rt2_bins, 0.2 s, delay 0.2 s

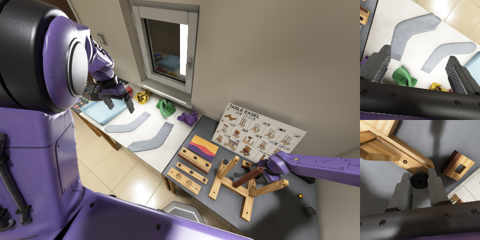R 407 -351 86, 1 -1 -100, 89 46 1, 29. L 446 370 405, 0 0 -100, 0 100 0, 94. Base. Camera 125 18 787, 63 15 -77, 23 -97 0

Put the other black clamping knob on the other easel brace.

0 128 128 126 128 129 128 204 128 128 128 128 128 128 0 128 128 128
